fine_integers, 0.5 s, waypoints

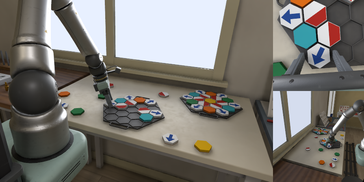R 460 11 869, 15 -26 -95, -87 -50 0, 68. Base. Camera -302 -412 1295, 86 33 -39, 37 -93 3
45984,1089,86919,25613,-14816,3921,6783,0,0,0

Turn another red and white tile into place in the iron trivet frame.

45262,3730,90413,26905,-13037,3840,6783,0,2,0
